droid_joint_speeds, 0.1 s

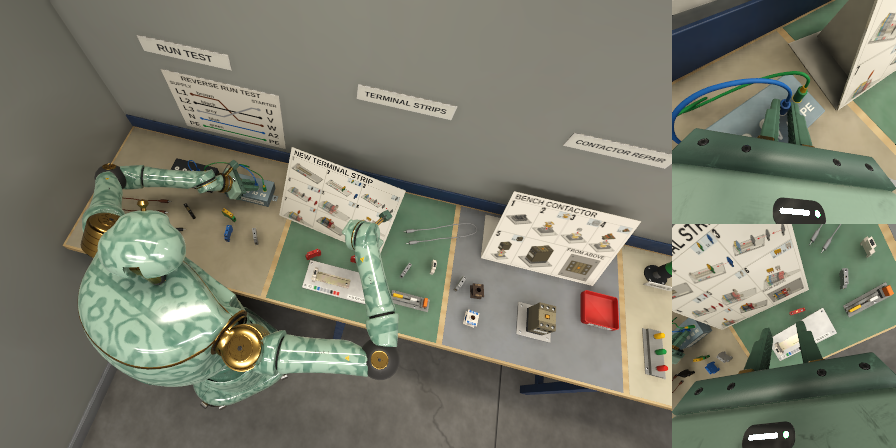R joints 109 65 -92 112 -119 93 -160, 489 -293 314, 36 13 -93, 3 -99 -13, 34. L joints 48 55 -71 109 -160 43 -152, 520 200 76, 65 -37 -67, -50 -87 0, 12. Torso joints 394. Base. Camera 44 -457 1415, 36 21 -91, 58 -82 4

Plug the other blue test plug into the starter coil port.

[0.00, 0.01, 0.00, 0.01, 0.00, 0.00, 0.00, 0.69, -0.01, 0.02, 0.01, 0.04, -0.01, 0.01, 0.01, 0.75, 0.000, 0.000, 0.000, 0.00]
